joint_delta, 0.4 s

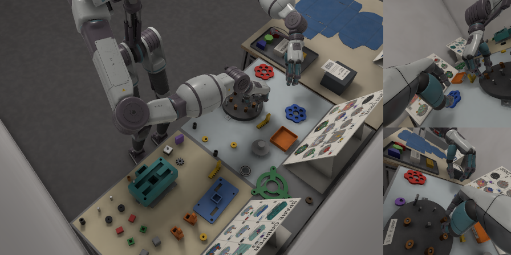R joints 70 19 -91 101 49 -48 22, 533 219 907, 2 4 -100, 40 91 4, 13, tips 21 35 153, 23 82 155, 9 54 92. L joints -4 61 -1 107 106 -34 -53, 570 389 969, 35 -32 -88, -66 58 -48, 30, tips 21 -33 153, 30 -83 155, 6 -83 155. Torso joints 569. Base. Camera 1111 -699 2249, -41 38 -83, 65 76 3

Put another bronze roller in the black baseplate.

R524537532550503450557500t500500500i500499500m500500500 L501501498501498502503501t500501500i500500500m500500500 B500500500
